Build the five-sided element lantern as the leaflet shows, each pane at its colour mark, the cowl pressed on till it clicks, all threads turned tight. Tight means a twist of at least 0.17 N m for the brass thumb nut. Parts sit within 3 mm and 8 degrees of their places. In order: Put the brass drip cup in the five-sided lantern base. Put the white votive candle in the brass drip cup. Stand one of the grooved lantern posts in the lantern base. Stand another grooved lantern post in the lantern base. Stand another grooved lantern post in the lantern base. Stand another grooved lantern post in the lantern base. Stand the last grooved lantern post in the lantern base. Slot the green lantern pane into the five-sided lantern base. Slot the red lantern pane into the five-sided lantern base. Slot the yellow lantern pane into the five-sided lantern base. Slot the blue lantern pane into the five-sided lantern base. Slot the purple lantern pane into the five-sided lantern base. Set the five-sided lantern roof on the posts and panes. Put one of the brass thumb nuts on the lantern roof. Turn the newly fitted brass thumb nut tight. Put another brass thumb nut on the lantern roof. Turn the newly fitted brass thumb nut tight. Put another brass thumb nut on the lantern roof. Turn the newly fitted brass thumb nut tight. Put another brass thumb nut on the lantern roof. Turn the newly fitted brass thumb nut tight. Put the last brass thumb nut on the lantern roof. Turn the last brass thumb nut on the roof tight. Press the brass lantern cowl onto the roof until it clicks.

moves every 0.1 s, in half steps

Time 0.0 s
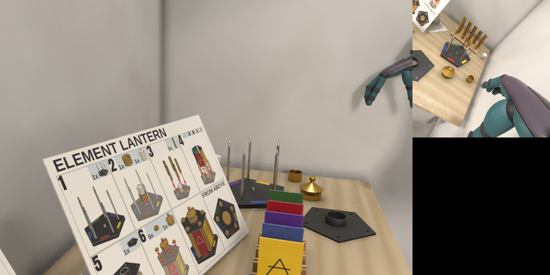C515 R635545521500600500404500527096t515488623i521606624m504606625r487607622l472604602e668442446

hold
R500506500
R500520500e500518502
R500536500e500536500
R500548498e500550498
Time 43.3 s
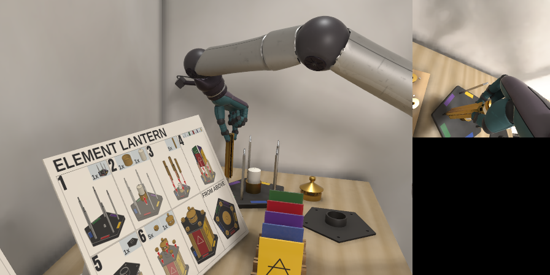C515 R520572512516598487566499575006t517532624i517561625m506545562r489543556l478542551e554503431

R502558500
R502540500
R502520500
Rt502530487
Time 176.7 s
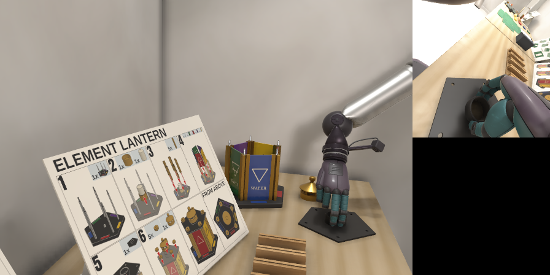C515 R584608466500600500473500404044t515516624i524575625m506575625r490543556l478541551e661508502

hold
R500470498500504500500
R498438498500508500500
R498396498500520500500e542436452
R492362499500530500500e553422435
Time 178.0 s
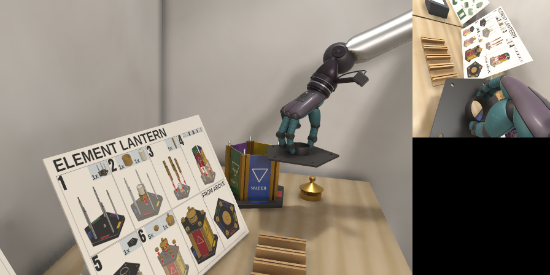C515 R556564472502600499407501464044t514516624i524575626m506576625r490543556l478541551e656470475

R420466570502600502500e394414390
R439466579504598503500e393428382
R456468584504594503500e402446389
R468468584504588503500e413464409
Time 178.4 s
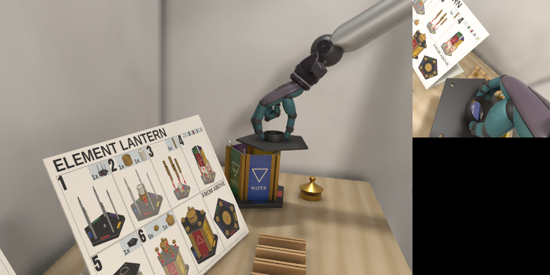C515 R545561482502600499401502515044t514516624i524575626m506576625r490543556l478541551e638457456

R477470581504582503500e424478431
R482476576504580501500e433488453
R485484569504578501500e434498467
R486494563504582501500
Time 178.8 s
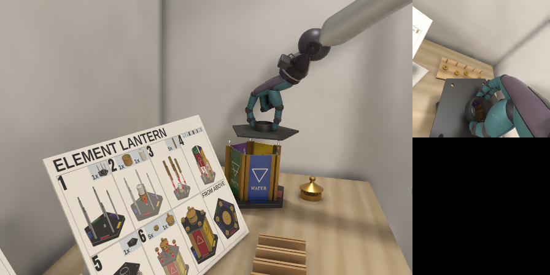C515 R540557495501600498420502560044t514516624i524575626m506576625r490543556l478541551e626454448

R489504559504586501500
R490518551504588499500
R493530541504588499500
R498534528504578499500
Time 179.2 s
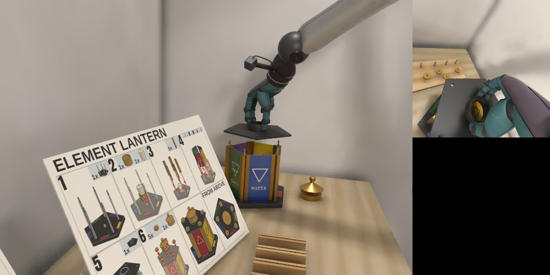C515 R537561505499600498466502594044t514516624i524575626m506576625r490543556l478541551e613457447

R501534516504564499500
R503522509504540499500
R503510505502520498500
hold
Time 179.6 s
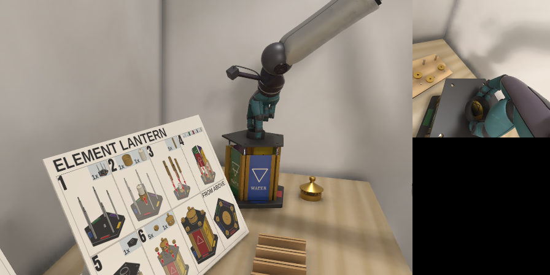C515 R537566507499600500494500600044t514516624i524575626m506576625r490543556l478541551e604460448

hold
hold
hold
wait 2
R504494501
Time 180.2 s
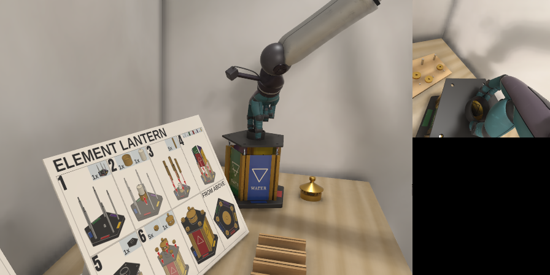C515 R537566507500600500495500600044t514516624i524575626m506576625r490543556l478541551e604460448

hold
hold
R504494499
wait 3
R502496498500502500500
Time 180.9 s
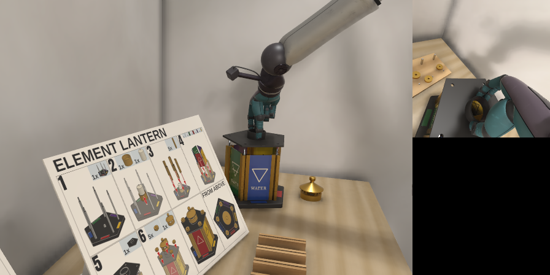C515 R537566508500600500495500600044t514516624i524575626m506576625r490543556l478541551e604460448

R502498498
R502500498500504500500
R502504498
R500506498
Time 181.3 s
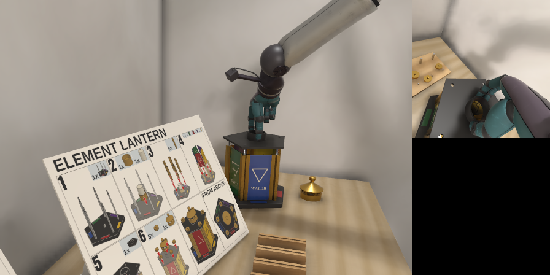C515 R537567507500600500497500600044t514516624i524575626m506576625r490543556l478541551e603460448

R500508498
R500508500
R502506500
R502506498
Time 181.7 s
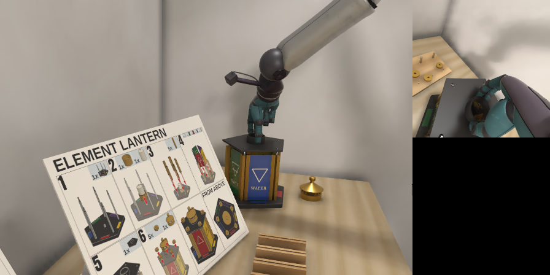C515 R537569508500600500497500600044t514516624i524575626m506576625r490543556l478541551e602461449

R502508498
R502508498
R502508500
R502506500
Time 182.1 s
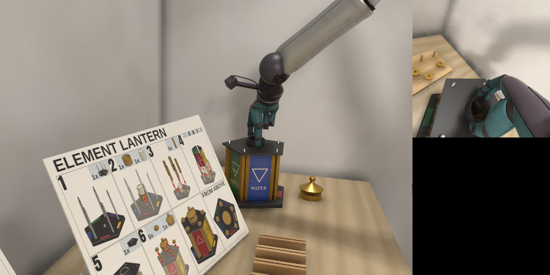C515 R537571507500600500497500600044t514516624i524575626m506576625r490543556l478541551e601462449

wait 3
R502500498t502518497i499491498m500491498
Rt500503500i500498500m500498500
Rt500498500i500502500m500502500
Rt500497500i500504500m500504500
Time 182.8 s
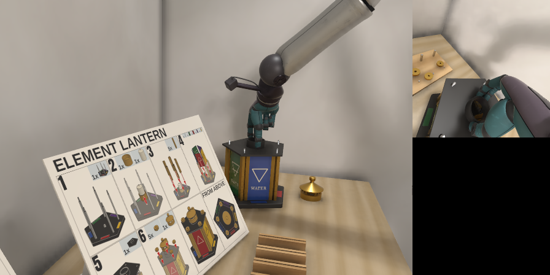C515 R537572507500600500497500600047t514514624i524576626m506577626r490543556l478541551e600462449

Rt500493500i500508500m500508500r500499501l500499501
Rt501492500i500509500m500509500r500499502l501498503
Rt501496500i500506500m500505500r500498506l501499505
Ri500502500m501501500r500499504
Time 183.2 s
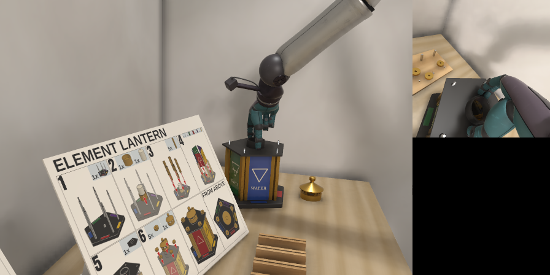C515 R537572507500600500497500600064t515507624i524586626m506586626r490542559l479540554e600462449

Rt500501500r500499506l500500502
R502498500r500499505l500500502
Rt500501500
Rl500500502
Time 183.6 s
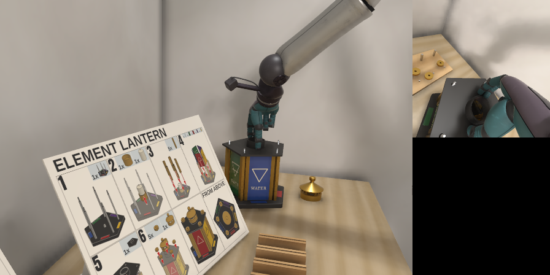C515 R537572507500600500497500600063t515508624i524586626m507585626r490540565l478540557e600462449

Rl500500502
hold
R502496500
R502480500
R502458500l501499501
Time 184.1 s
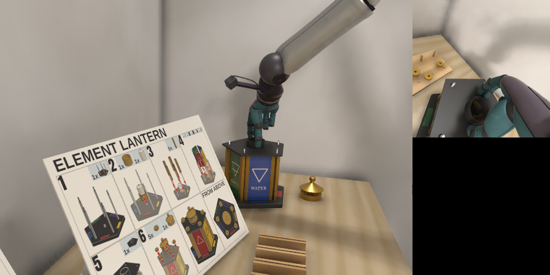C515 R537571507500600500497500600062t515508624i524586626m507585626r490540566l478540559e600462449

R502458498
R502474498
R502490498
hold
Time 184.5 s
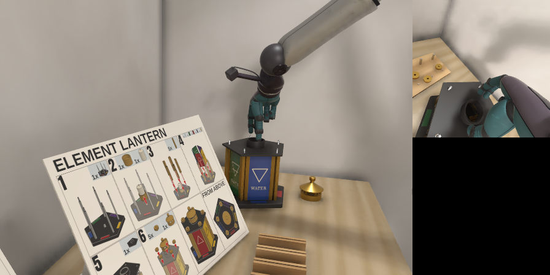C515 R537566507500600500497500600062t515508624i524586626m507585626r490540566l479539560e603460448

hold
hold
Rt500496500i498504500m499491497
Rt500490500i495512500m498471483
Rt500484499i494516499m499463465
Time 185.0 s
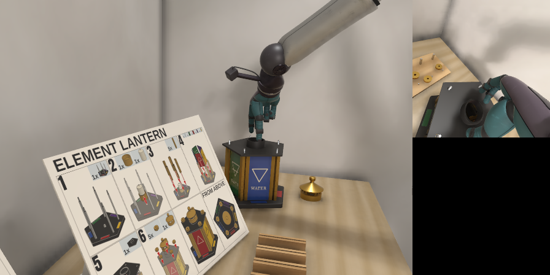C515 R537566507500600500497500600062t515501625i520595626m505563614r490540566l479539560e603460448

Rt501484499i494514498m501474460
Rm501488472
Rt500495499
Rm500498493
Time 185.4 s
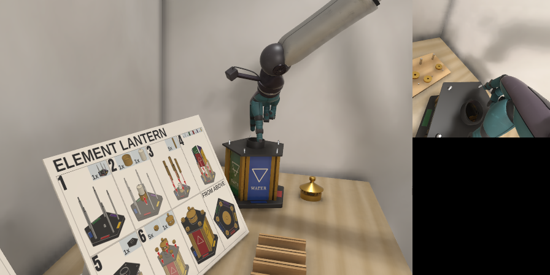C515 R537566507500600500497500600071t515488623i516605624m506544579r490540566l479539560e603460448

Rm500500495
R493494507t500514502i500491502
R474482524500498500500t500517502i500489502e493510521
R444474548t500514501i500486501
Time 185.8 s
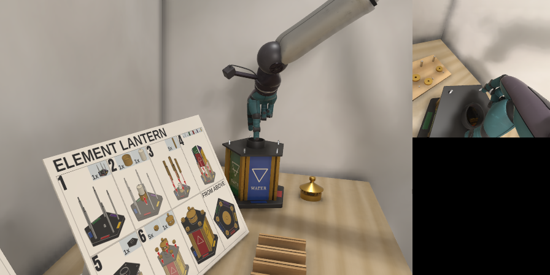C515 R534565509500600500496500600052t515502625i516595626m506544574r490540566l479539560e603461449

R411478575500496500500t500509500i500489500
R388492594500496500500t500509499i500490499
R376510604500494500500t500511500i500490500
R378532602t500511500i500489500
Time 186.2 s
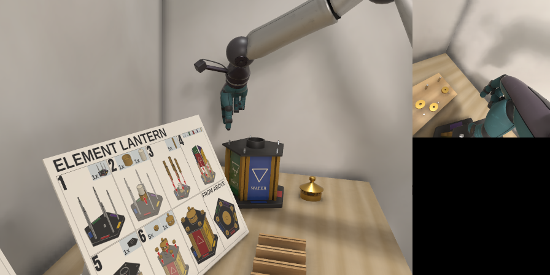C515 R515564525501600499494501600033t515514625i516581626m506544574r490540566l479539560e592471459

R390566592502494502500t500510500i500488500e413618575
R411600575502494502500t500508500i500495500
R441628553502494502500t500502500i500495500
R467636531t500499500i499499500
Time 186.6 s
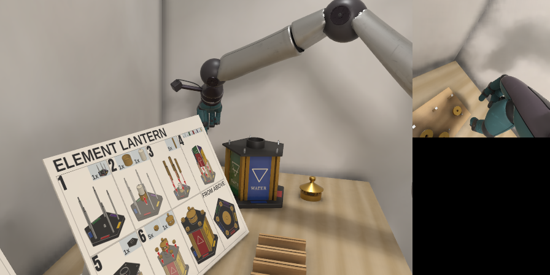C515 R500581538501600499490501600021t515522625i516572626m506544574r490540566l479539560e578491471

R486622512502496502500t500505499i500492499m500500499l500500499
R496592501t500502500i500498500m501500500l500501500
R500552498m500500501
Rm500500501
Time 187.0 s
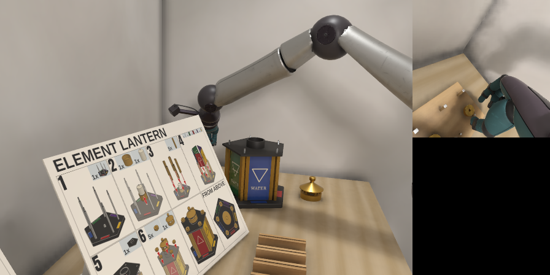C515 R498596539500600500489500599018t515523625i516570626m506543574r490540566l479540560e572501473

hold
Rl500499500
hold
R502500500
R500514502
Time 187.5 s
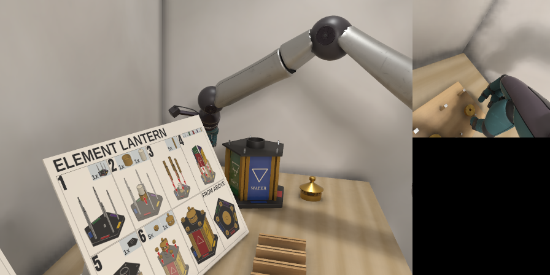C515 R498597539500600500489500599018t515523625i516570626m506543574r490540566l479539560e572501473

R499534506
R497546504e488536512
R499548504
R500534500
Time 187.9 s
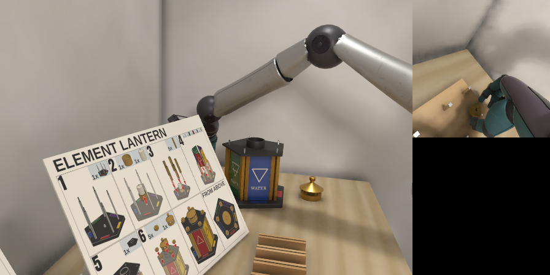C515 R498605540500600500489500599018t515523625i516570626m506543574r490540566l479539560e570506475

R502518500
hold
Rt500505500i499496500
Rt500506500i499494500
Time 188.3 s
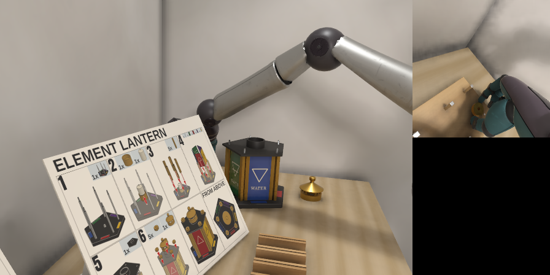C515 R498606540500600500489500599015t515526625i515568626m506543574r490540566l479539560e570507475

Rt500506500i500494500
Rt500506500i501495500
Rt501511497i502488497m500500499l500500499
Rt502524491i504476490m500500497r500500497l501500497
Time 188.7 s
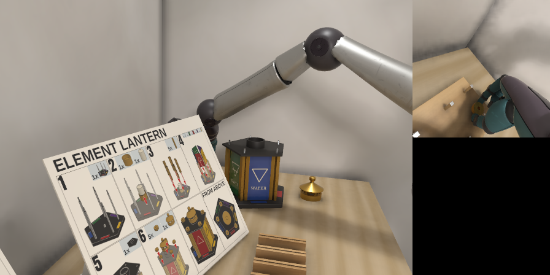C515 R498606540500600500489500599009t515529625i516564626m506544574r490540565l479539559e570507475

Rt503527489i505473488
Rt502523492i503478491m500500497r500500497l501501497
Rt503525491i504477491m500500497r500500497l501500497
Rt503526490m500500497l500500498
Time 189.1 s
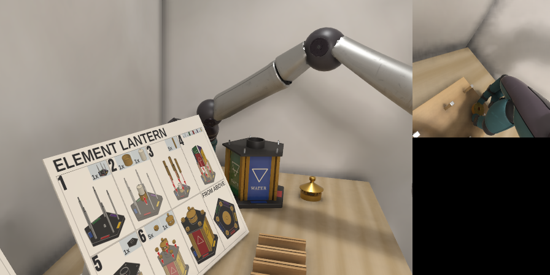C515 R498606540500600500489500599009t515529624i515562625m506544570r491540562l479539556e570507475

Rt503524491i504478491m500500497r500500497l500500498
Rm500500497r499500497l500500498
Rt503522492i504479492m500500497l500501498
hold
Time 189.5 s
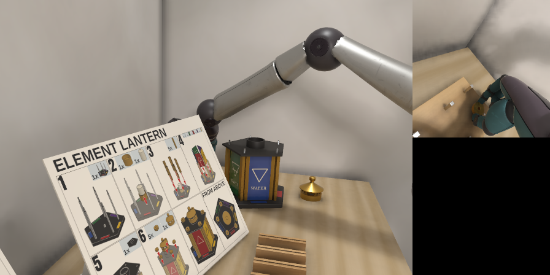C515 R498606540500600500489500599009t515530624i515563625m506544566r490540558l479540553e570507475

Rt503523492i504478492m500500497r500501499l500501499
R502478498
R503452496500498500500
R510416485500496500500t504523492i502478491m500501499r500501499l500501499
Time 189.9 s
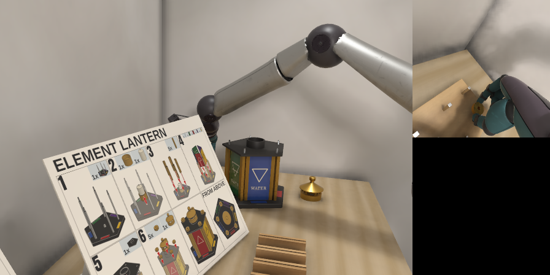C515 R498601540500600500488500599008t514530624i517563626m507544564r490541557l478541552e570505474

R522392473500494500500
R536380453500492500500t505522492r500501499l500501499
R549382437500490500500e563386461
R559388422500490500500e572386453
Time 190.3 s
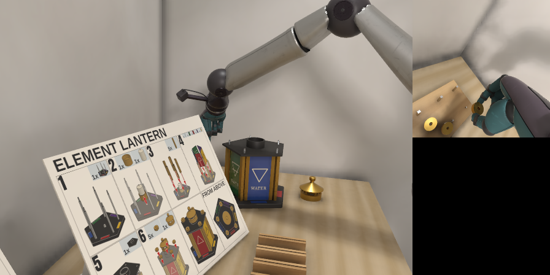C515 R504582531500600500484500599009t516530624i517563625m506545563r490542556l478542551e578488469

R564396415500490500500t504524492i503477491r499502499e577394447
R566406415500492498500
R564420417498492498500
R554446430498492498500
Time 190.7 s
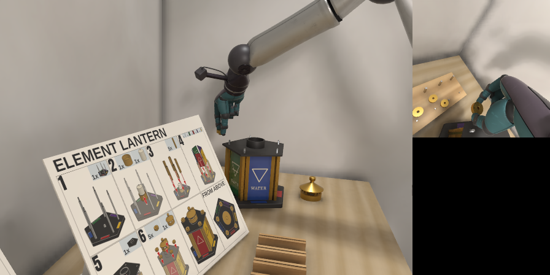C515 R515566517500600501478499598009t516530624i519563626m506545563r489543556l478542551e592471459

R543472446
R527492468498496500500t504522492i500478491
Ri500479491
Ri502480492
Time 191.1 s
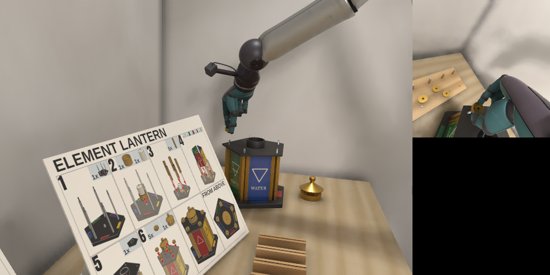C515 R519564512500600500476500597009t518530624i515563625m507545563r489543556l478542551e597465455

hold
Rt502524491i504477491
Rt501525490i504476490
R502500498
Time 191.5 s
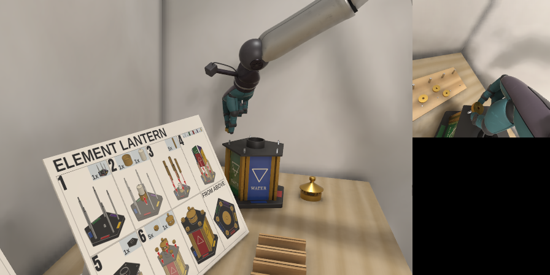C515 R519564512500600500476500597009t518530624i515563625m507545563r489543556l478542551e597465455

R502504498
R502508498i505475490
R504510501t501526490i505474489
R504510501
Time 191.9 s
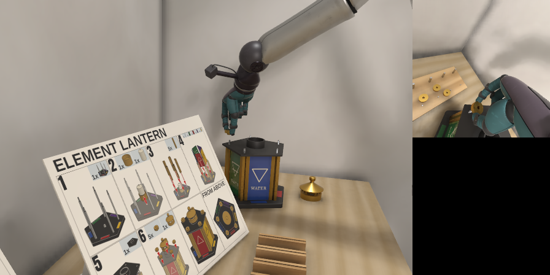C515 R519565512500600500476500597008t515531624i521563626m507545563r489543556l478542551e597465455

R504510501t506530487i501469485
R502512498t507530488i504470486
R502512498t505528489i505472488
R502512498t502527489i505474489
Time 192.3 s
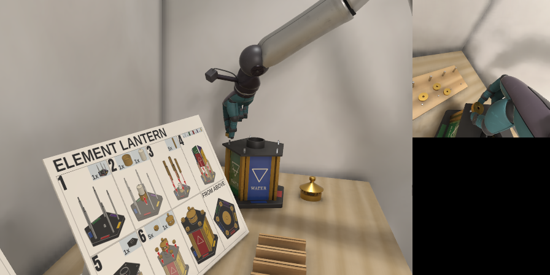C515 R520568512500600500476500597009t518530624i515563625m507545563r489543556l478542551e596466455

R502510498t501526490i504475490
R502510498t501524491i504476490
R502512500i504477491
R502512500t501523492
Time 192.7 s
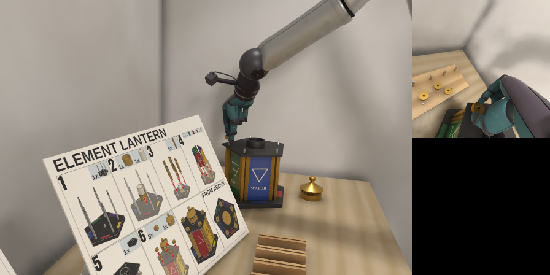C515 R520570512500600500476500597009t518530624i515563625m507545563r489543556l478542551e595467455

R502514500
R502510500
R504506499
R502502498
R502498500
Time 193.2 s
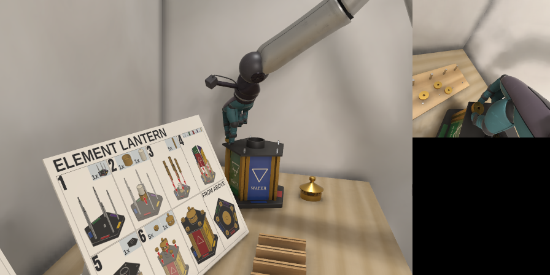C515 R520572512500600500476500597009t517530624i515563625m507545563r489543556l478542551e594467455

R502498498
Rt501524491i504476490
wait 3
Rt501510498i502490498
Rt500502499i500498499m500500501r500500501l500500501
Rt500495500i500504500m500500502r500499502l500499502
Rt498496500i502504500m500500503r500499502
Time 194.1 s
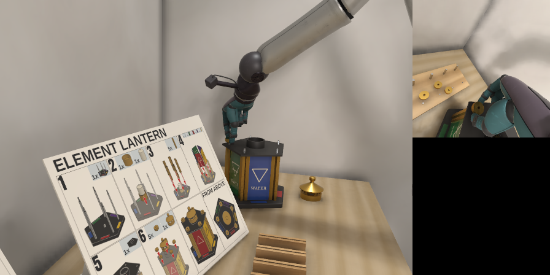C515 R520572512500600500476500597013t517527624i515567625m507545564r490542557l478541552e594467455

Rt492498500i507501500m500500503r500499502l501499502
Rt487502500i512497500r500500502
Rt487506500i513494500m500500502l501500502
Rt492507500i508493500r500500501
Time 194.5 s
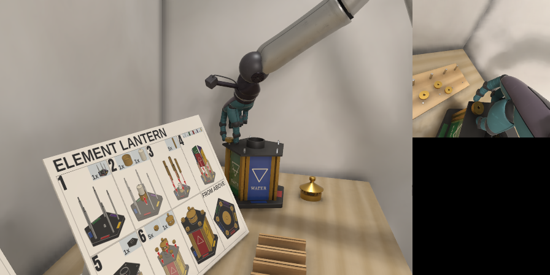C515 R520572511500600500476500597009t503530624i529563626m507545567r490542559l478541554e594467455

Rt500509500i501492499r500500501
Rt506510499i495490498m500500501
Rt508510499i494490497r500500501
Rt508506499i495492497l500500501
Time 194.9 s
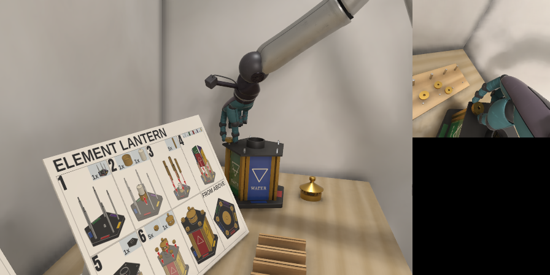C515 R520572512500600500476500597001t504536624i528560626m507545568r490542561l478541555e594467455

Rt508505499i495492497m500500501
Rt509505499i495492497
Rt509506498i494492497
Rt510507498i494492497
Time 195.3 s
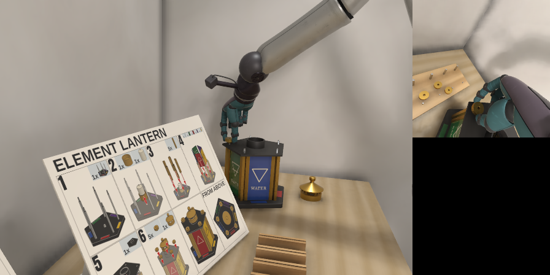C515 R520572512500600500476500597006t508532624i524562626m507545569r490542561l478541556e594467455

Rt510508497i493491496
Rt509509497i494490496
Rt508510497
Rt506510497i498489497
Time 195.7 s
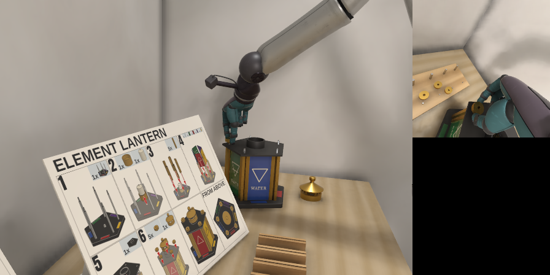C515 R520572512500600500476500597009t515530625i516564625m507545569r490542561l478541556e594467455

Rt502499500i498500500
Rt501496500i499503500
Rt500496499i501503499r500500501
Rt495498499i505502499
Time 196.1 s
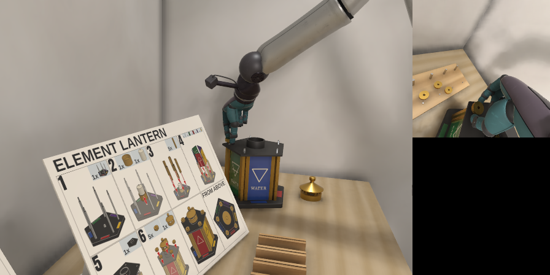C515 R520572512500600500476500597014t516526624i516567625m507545569r490542561l478541556e594467455

Rt489501500i510499500
Rt486505500i513495500
Rt490507500i510493500
Rt497508500i504493500
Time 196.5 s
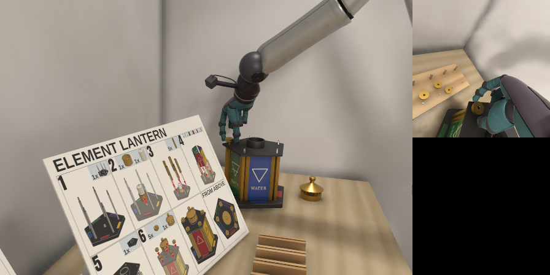C515 R520572512500600500476500597007t502531624i530562625m507545569r490542562l478541556e594467455

Rt504509499i497491498
Rt507510499i494489497
Rt508506500i494491498
Ri495492498
